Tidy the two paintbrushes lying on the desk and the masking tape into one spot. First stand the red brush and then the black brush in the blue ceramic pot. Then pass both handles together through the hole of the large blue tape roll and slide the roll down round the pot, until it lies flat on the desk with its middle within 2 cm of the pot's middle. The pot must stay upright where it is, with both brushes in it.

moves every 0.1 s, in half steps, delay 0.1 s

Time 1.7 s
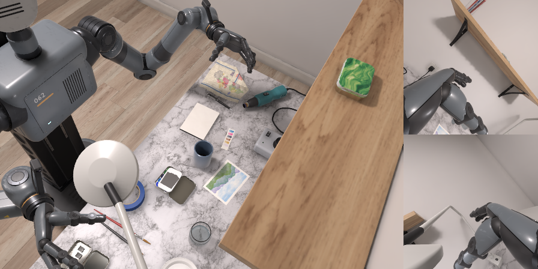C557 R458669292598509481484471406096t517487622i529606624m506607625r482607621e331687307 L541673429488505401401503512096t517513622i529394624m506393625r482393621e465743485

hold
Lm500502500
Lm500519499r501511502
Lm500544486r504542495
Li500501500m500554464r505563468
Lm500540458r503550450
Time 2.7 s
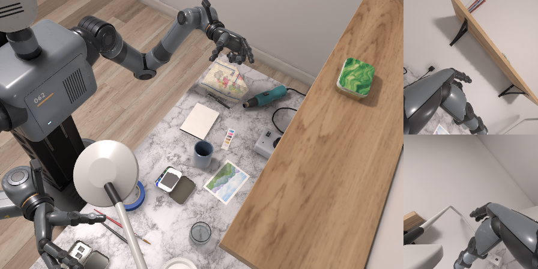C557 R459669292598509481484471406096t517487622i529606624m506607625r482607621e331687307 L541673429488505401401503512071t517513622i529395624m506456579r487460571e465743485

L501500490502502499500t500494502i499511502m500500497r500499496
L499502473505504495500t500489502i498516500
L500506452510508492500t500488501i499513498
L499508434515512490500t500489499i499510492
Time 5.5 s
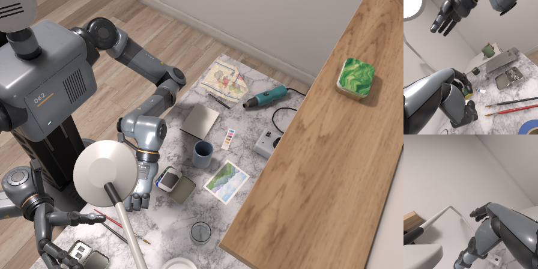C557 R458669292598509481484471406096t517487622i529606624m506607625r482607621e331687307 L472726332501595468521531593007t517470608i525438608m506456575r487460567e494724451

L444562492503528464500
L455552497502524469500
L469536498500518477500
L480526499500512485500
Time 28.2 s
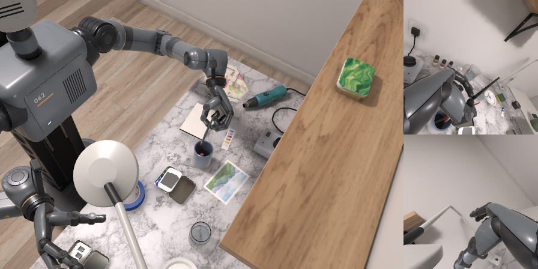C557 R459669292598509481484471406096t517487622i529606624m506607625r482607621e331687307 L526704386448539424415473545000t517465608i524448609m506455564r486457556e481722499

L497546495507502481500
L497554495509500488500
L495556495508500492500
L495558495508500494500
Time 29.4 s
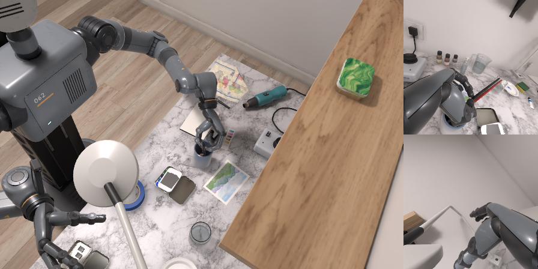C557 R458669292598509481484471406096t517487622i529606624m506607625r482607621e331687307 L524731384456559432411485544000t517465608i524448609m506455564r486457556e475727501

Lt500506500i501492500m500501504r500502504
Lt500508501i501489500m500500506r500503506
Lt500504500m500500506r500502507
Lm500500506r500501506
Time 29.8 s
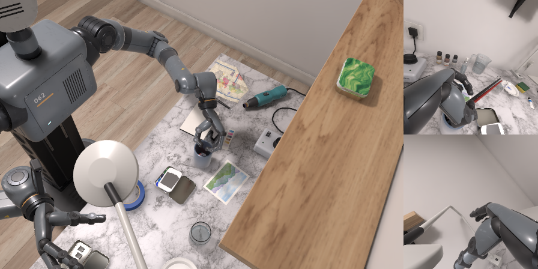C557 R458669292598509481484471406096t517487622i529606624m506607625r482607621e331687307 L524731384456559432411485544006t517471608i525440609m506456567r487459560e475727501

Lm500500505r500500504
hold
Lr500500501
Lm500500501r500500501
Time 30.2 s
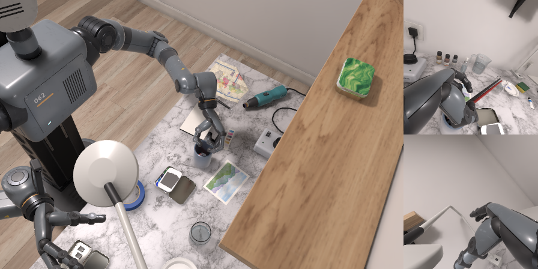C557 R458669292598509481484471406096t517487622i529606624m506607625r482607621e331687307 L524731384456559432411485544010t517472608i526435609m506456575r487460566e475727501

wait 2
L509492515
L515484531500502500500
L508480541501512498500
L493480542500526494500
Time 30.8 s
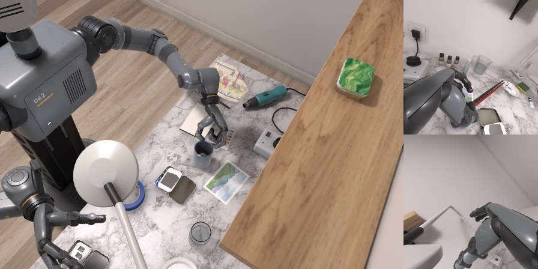C557 R458669292598509481484471406096t517487622i529606624m506607625r482607621e331687307 L526729388455559433412485545010t517472608i526435609m506456575r487460567e475725502

L466486528497542487500
L441496511494556482500
L435504502492562477500
L439506496486562474500
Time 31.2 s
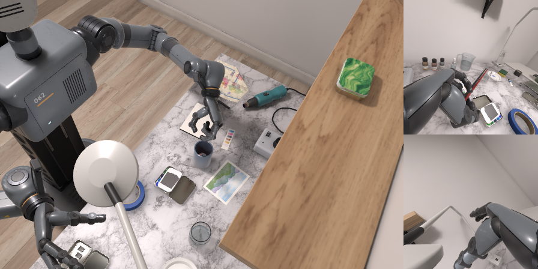C557 R458669292598509481484471406096t517487622i529606624m506607625r482607621e331687307 L517727394442563449432496573010t517472608i526435609m506456575r487460567e475722505

L442508491482560473500
L447512488479558470500
L451514483478556467500
L452516479476554465500
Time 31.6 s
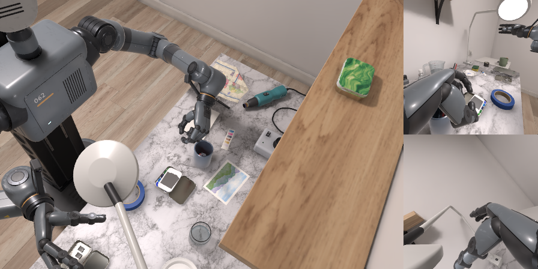C557 R458669292598509481484471406096t517487622i529606624m506607625r482607621e331687307 L504729393438571467472519594010t517472608i526435609m506456575r487460567e476727500

L455518474473550462500
L460518471471546459500
L459520467470544457500
L458520464470544457500
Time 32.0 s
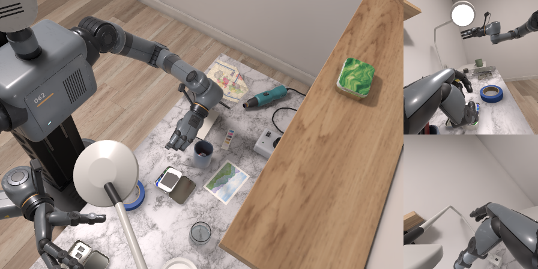C557 R458669292598509481484471406096t517487622i529606624m506607625r482607621e331687307 L495734387450582472517541590010t517472608i526435609m506456575r487460567e478732492

L454518461470542455500
L453518459471540453500
L449518458472538451500
L447516457472536451500
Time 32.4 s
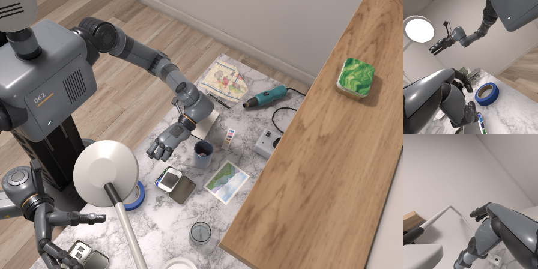C557 R458669292598509481484471406096t517487622i529606624m506607625r482607621e331687307 L485738378470589466559545567010t517472608i526435609m506456575r487460567e479735484

L443514458472538451500
L440512459474538450500
L438508461475536452500
L439506465478534457500
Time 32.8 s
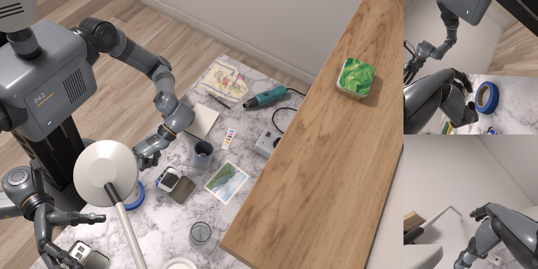C557 R459669292598509481484471406096t517487622i529606624m506607625r482607621e331687307 L473741368492588452589528537010t517472608i526435609m506456575r487460567e480737477

L447504472482528464500
L459502477487522472500
L473502485491514481500
L484500492495508488500
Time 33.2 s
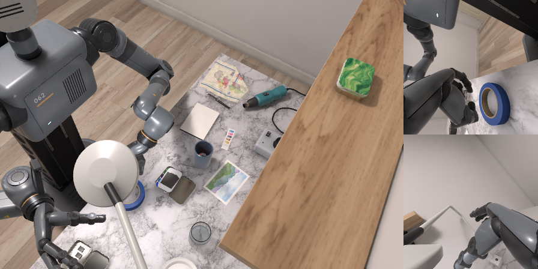C557 R458669292598509481484471406096t517487622i529606624m506607625r482607621e331687307 L463742361503582442599507516010t517472608i526435609m506456575r487460567e482736472

L490500497498504493500
L496500499499502498500
hold
hold
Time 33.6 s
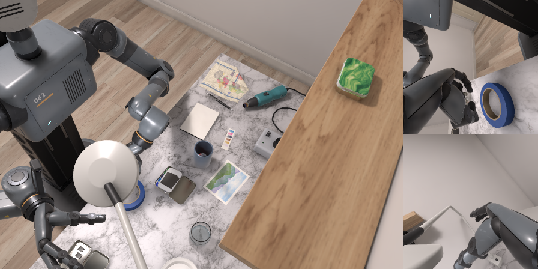C557 R458669292598509481484471406096t517487622i529606624m506607625r482607621e331687307 L461742360505580440599503513010t517472608i526435609m506456575r487460567e482736470

Lt500501501i500497502m500500501
Lt499513510i501484506m500496512r500500506
Lt498535514i503465508m500473534r500491528
Lt499554502i505450499m500435536r497452547
Lt501549489i504457493m500422518r494425534
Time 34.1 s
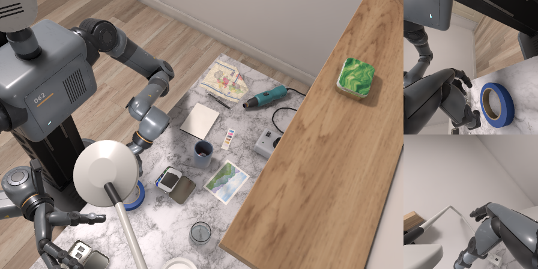C557 R458669292598509481484471406096t517487622i529606624m506607625r482607621e331687307 L461742360505580440599503513055t515496622i528409618m506442602r487457587e482736470

Lt502530484i503472489m500445499r494427508
Li501487493m500476493
Lm500490495
Lr499490495
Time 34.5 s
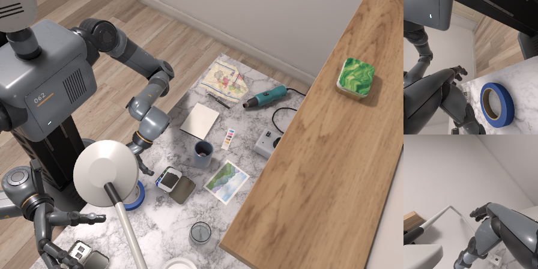C557 R458669292598509481484471406096t517487622i529606624m506607625r482607621e331687307 L461742360505580440599503513096t517536607i532371607m506373610r480377608e482736470

L501508498t500495503i499504504m500503503r500499501
L503520490
L506534485t500495504i499504504
L507548483498500499500i500501501m500501500
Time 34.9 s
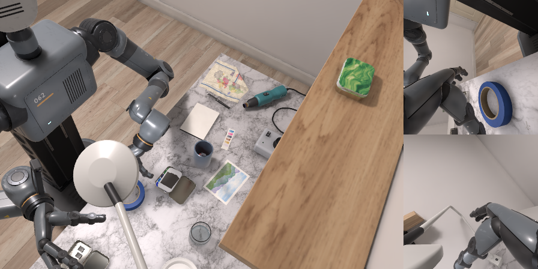C557 R458669292598509481484471406096t517487622i529606624m506607625r482607621e331687307 L462745359505580440599503513096t517532609i531374610m506374612r480375608e482736470

L507554487t499494504i500504502m500502501
L506550493t499500500i500501501m500500501
L505544497t500501499
L504534501
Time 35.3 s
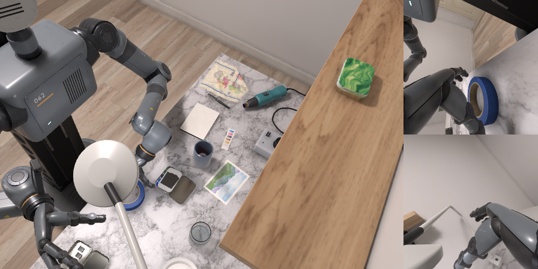C557 R458669292598509481484471406096t517487622i529606624m506607625r482607621e331687307 L463756357505580440599503513096t516529612i531376612m506375613r480375609e480738470

L502522501
L500510500
hold
hold
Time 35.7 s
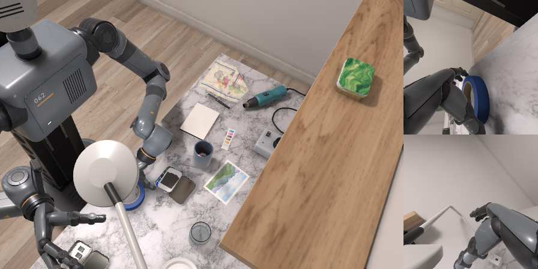C557 R458669292598509481484471406096t517487622i529606624m506607625r482607621e331687307 L463761357505580440599503513096t517531611i531376612m506375613r480375609e478739471

Lt500498504i499506504m500505504r500504504
Lt500496505
Lt500496504i499506504m500506504r500505504
Lt500496502i499504503m500506504r501506504
Li500504503m500505504r501506504
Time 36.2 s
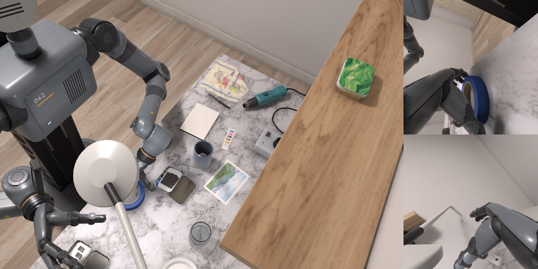C557 R458669292598509481484471406096t517487622i529606624m506607625r482607621e331687307 L463761357505580440599503513096t517527616i530382616m506381617r481380613e478739471

Li500504503m500505503r501505503
Li499505503m500506503r501505503
Lt500499500i499506503m500506503r501505503
Lt500497500i499506503m500505503r500504503
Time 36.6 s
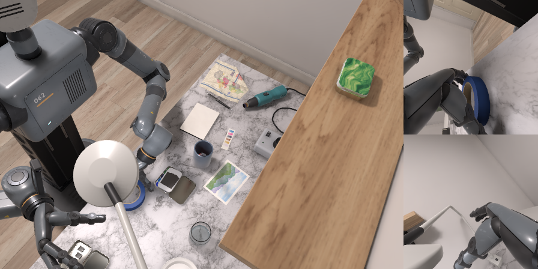C557 R458669292598509481484471406096t517487622i529606624m506607625r482607621e331687307 L463760357505580440599503513096t517524617i530388620m506388622r481387618e478739471

Lt500496501i500504503m500505502r500505503
Lt500496502i500503502m500505501r501505502
Lt500496503i500499500m500505501r501506501
Lt500496502i500499499m500505500r500505500
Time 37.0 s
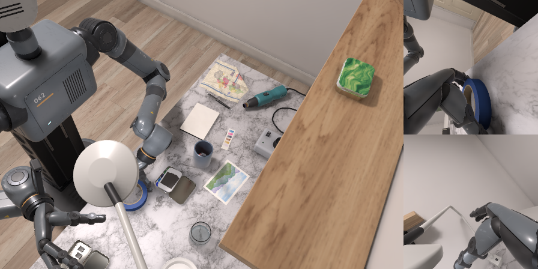C557 R458669292598509481484471406096t517487622i529606624m506607625r482607621e331687307 L463760357505580440599503513096t517519618i529392623m506394624r482393621e478739471

Lt500496502m500501500r500505500
Lt500489503i499507503m500503501
Lt500480504i499513504m500507501r500502500
Lt500473505i499517505m500512501
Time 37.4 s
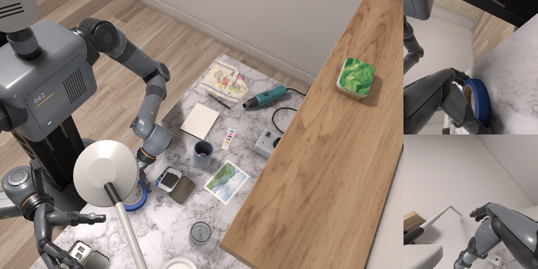C557 R458669292598509481484471406096t517487622i529606624m506607625r482607621e331687307 L463760357506580440599503513096t517514621i529393623m506393624r483399621e479739471

Lt500477504i499517505m500514502
Lm500515501
Lm500514501
Lm500512501
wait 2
L500484500t503477504
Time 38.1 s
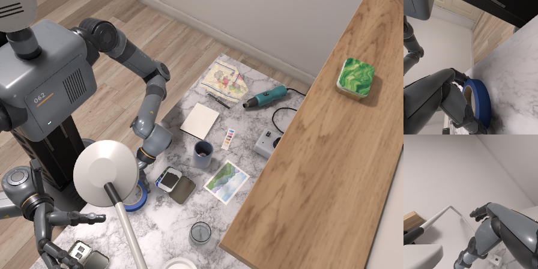C557 R458669292598509481484471406096t517487622i529606624m506607625r482607621e331687307 L463760357506580440599503513096t516513621i529394623m506395625r483400621e479739471

L502464501499500502500e504498493
L510442503
L519424507500498500500
L530416510500496500500
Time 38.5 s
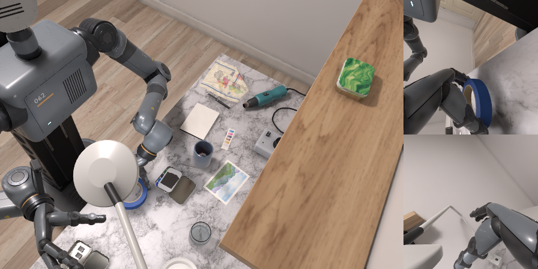C557 R459669292598509481484471406096t517487622i529606624m506607625r482607621e331687307 L464753357505580440599503513096t518514621i529393623m506394625r483400621e480738470

L541414511500494500500
L544412512500494500500
L546410514500494500500
L546412514500492500500t500476504m500513501
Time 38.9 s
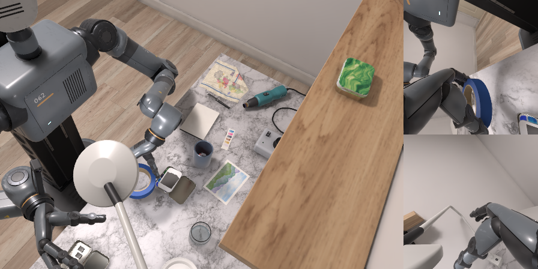C557 R459669292598509481484471406096t517487622i529606624m506607625r482607621e331687307 L473734359508580440599503517096t518515621i529393623m506394625r483400621e487732468

L546414512500492500500
L550418513500494500500e527468482
L556428517500494500500
L567442520500494500500
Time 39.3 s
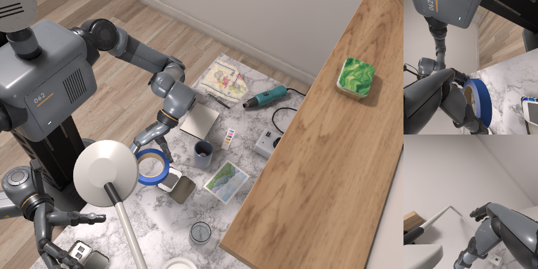C557 R458669292598509481484471406096t517487622i529606624m506607625r482607621e331687307 L484715362511580441597503522096t518515621i529393623m506394625r483400621e494724466

L575458520500494500500t499477504
L579478521500494500500
L581492523
L581500523500496500500
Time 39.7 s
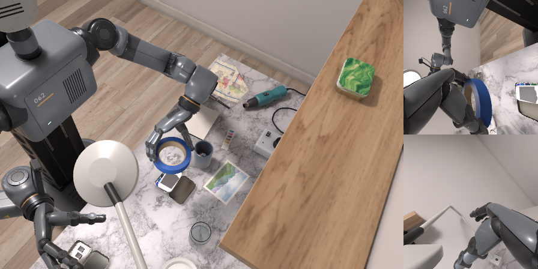C557 R458669292598509481484471406096t517487622i529606624m506607625r482607621e331687307 L500705367513580441596504527096t517515621i529393623m506394625r483400621e497719466

L575506522500494500500
L561522520
L543540518501498498500
L523552514
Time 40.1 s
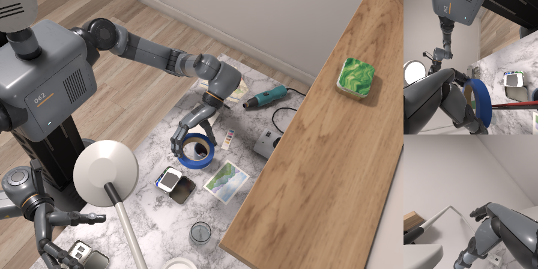C557 R459669292598509481484471406096t517487622i529606624m506607625r482607621e331687307 L516707372514580441596504529096t517515621i529393623m506394625r483400621e498717468

L510554517
L505550526
L507546537
L510542542
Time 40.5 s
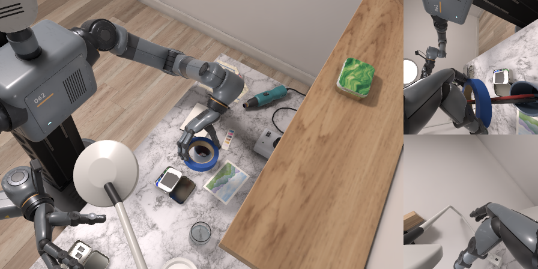C557 R459669292598509481484471406096t517487622i529606624m506607625r482607621e331687307 L520719376515580442596503529096t517515621i529393623m506394625r483400621e495721473

L511536544t500478504i499518505
L509528536
L506520524
L503512513
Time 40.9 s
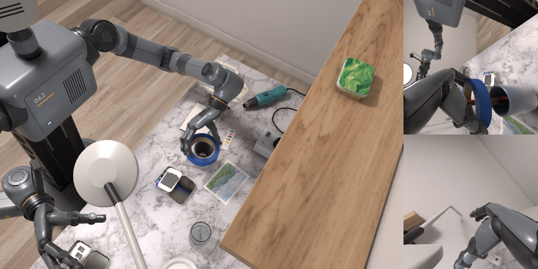C557 R459669292598509481484471406096t517487622i529606624m506607625r482607621e331687307 L522727385515580441595503529096t517515621i529393623m506394625r483400621e490725480

L500504506
hold
hold
hold
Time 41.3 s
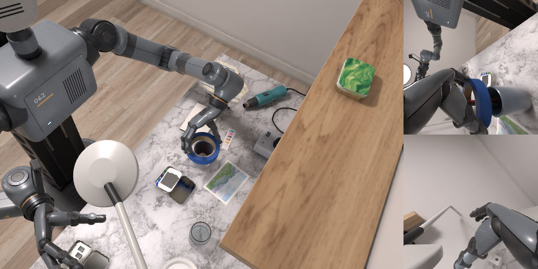C557 R458669292598509481484471406096t517487622i529606624m506607625r482607621e331687307 L522729387515580442595503529096t517515621i529393623m506394625r483400621e489725481

L502506507
L503512513
L504514516t501479504i499519505m500514501
L504512516
L504512516
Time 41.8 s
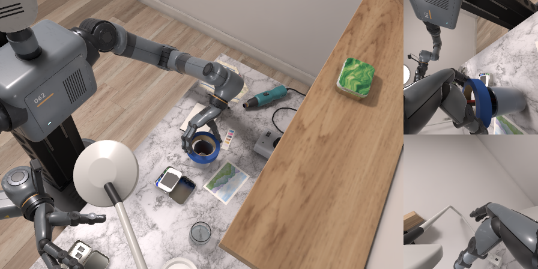C557 R459669292598509481484471406096t517487622i529606624m506607625r482607621e331687307 L523731389515580442595503530096t517515621i529393623m506394625r483400621e488726483

L505514514
L503518511501498498500
L502524509
L500532506
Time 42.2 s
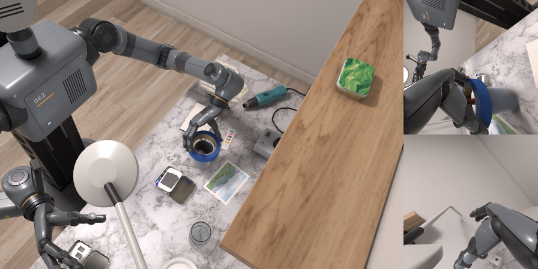C557 R459669292598509481484471406096t517487622i529606624m506607625r482607621e331687307 L524735392516580442595503530096t518515621i529393623m506394625r483400621e486727485

L499540502
L500550500
L500554500
L500556500t499480503
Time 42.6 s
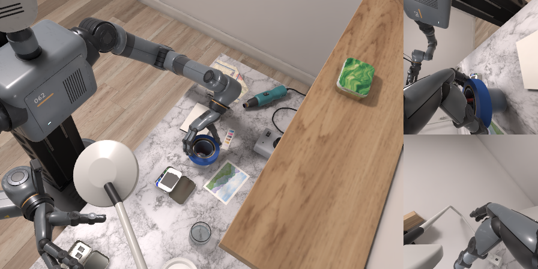C557 R459669292598509481484471406096t517487622i529606624m506607625r482607621e331687307 L524744393516580442595503530096t518515621i529393623m506394625r483400621e483729486

L499556502
L499544502
L500534500
L500526500
